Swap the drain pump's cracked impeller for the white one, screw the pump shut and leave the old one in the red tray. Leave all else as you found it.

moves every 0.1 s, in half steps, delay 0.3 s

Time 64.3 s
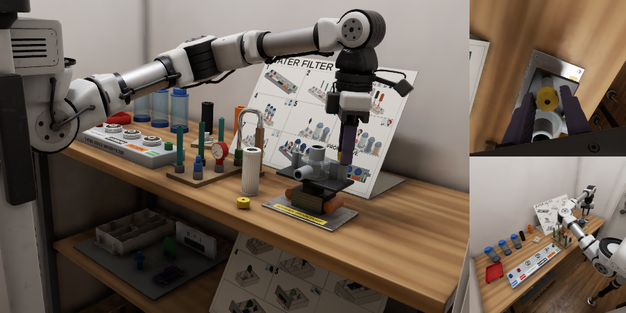C518 R555560446500600500489500401026e483521498

hold
R500500500500472500500
R500500500500440500500
R500500500500412500500
R500498500500394500500
R500498500500384500500
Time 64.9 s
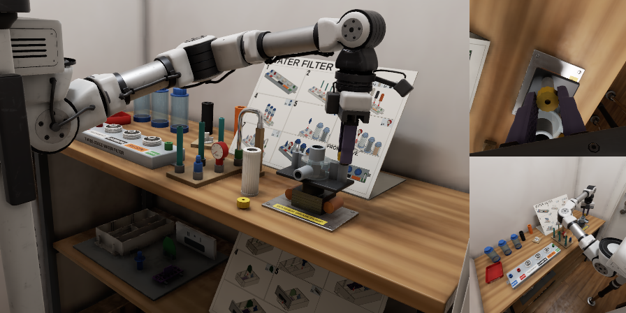C518 R555560446500600500502500400025e483520498

R500498500500382500500
R500500500500382500500
R500500500500380500500
R500500500500380500500
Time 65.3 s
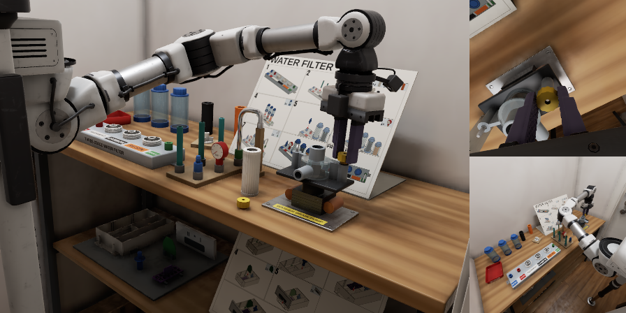C518 R555560446500600500561500421025e482518498

R500500500500382500500
R500500500500382500500e499496498
R500500500500382500500
R500500500500382500500
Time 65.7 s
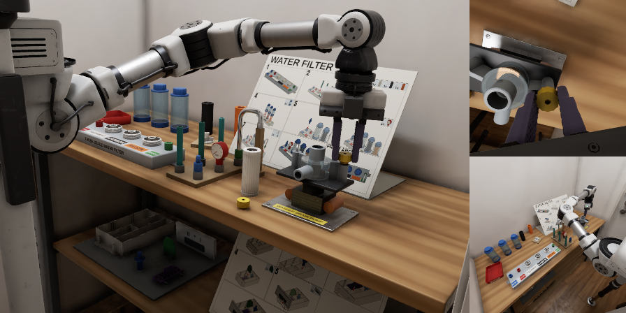C518 R555560446500600500600500503025e480512497

R500500500500380500500e502500499
R500500500500380500500
R500500500500382500500e503506500
R500500500500382500500e501504502
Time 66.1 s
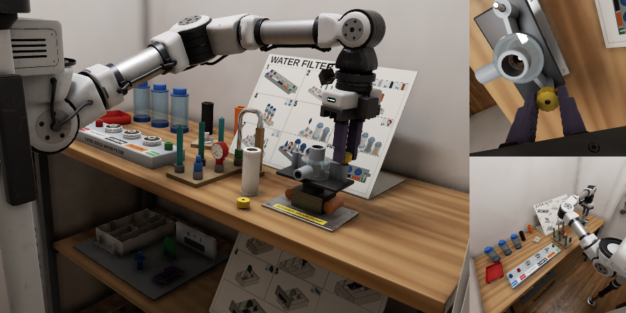C518 R555560446500600500566500576025e480511496

R500500500500382500500
R499500498500382500500e501504502
R499500498500380500500
R499500498500380500500e499496498
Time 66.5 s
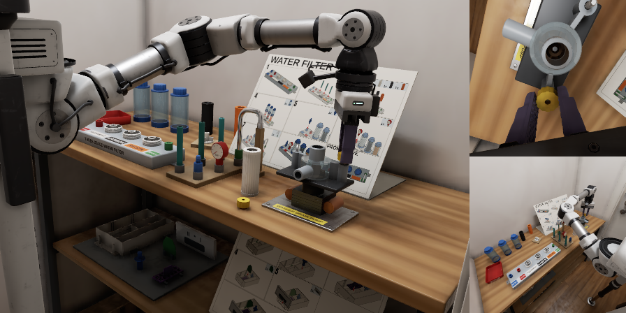C518 R555560446500600500498500600025e480512497

R499500498500382500500e500502500
R500500500500382500500e501504502
R499500498500384500500e500500500
R499500498500390500500e501504502
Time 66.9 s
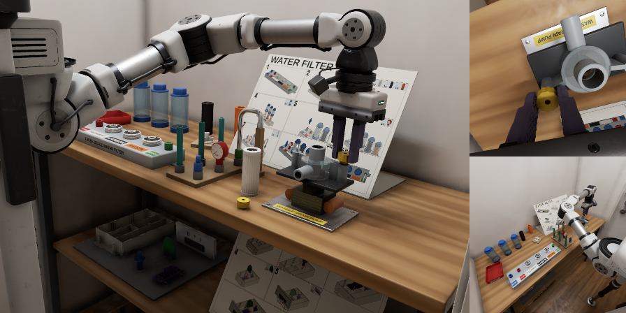C518 R555560446500600500418500557025e480511496

R499500498500404500510
R500500500500440500509
R500500500500474500500
hold
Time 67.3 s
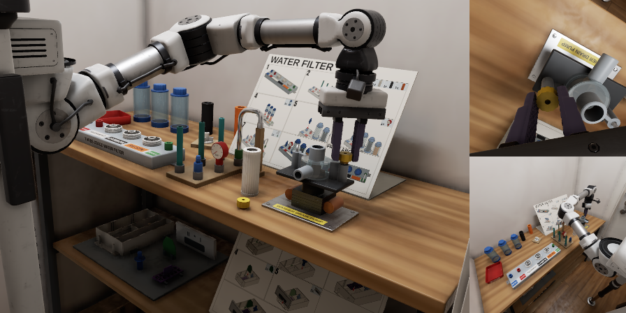C518 R555560446500600500402500482025e480511496

R500500500
hold
hold
hold
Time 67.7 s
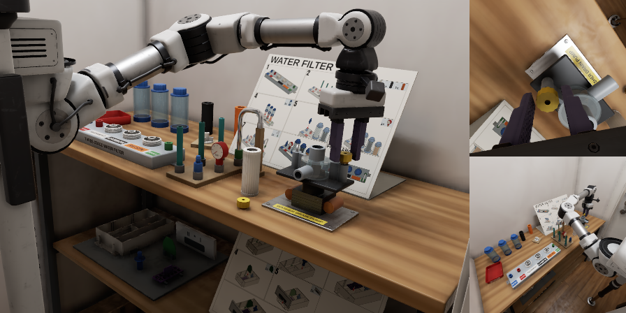C518 R555560446500600500407500464034e480511496

hold
R500500500500528500500
R500500500500558500500
R500500500500588500500e508526507
R500500500500606500500
R500500500500616500500
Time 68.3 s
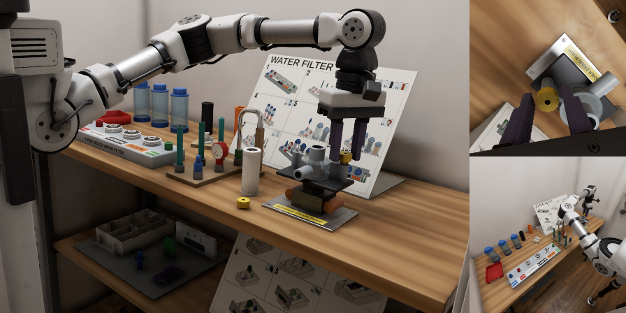C518 R555560446500600500403500476034e480511496

R500500500500618500500
R500500500500620500500
R500500500500620500500
R500500500500618500500
